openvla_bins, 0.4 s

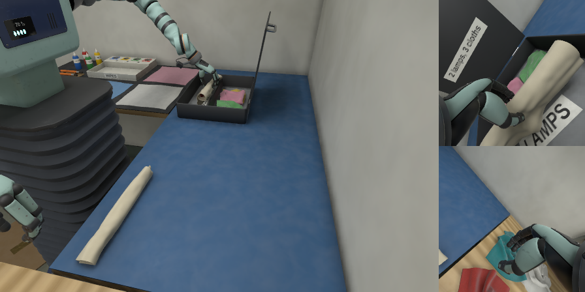R -267 107 339, 0 81 58, 99 9 -14, 29, tips 12 19 105, 18 60 105, 3 60 105. L -44 -271 1142, 8 74 67, -98 -8 20, 23, tips 13 -22 104, 18 -57 105, 3 -57 105. Base. Camera 527, 0 -81 -58

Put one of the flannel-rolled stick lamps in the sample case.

128 128 128 128 128 128 92 128 128 128 128 128 128 128 128 128 120 136 136 130 121 134 24 128 128 128 128 128 128 128 128 128 128 128 128
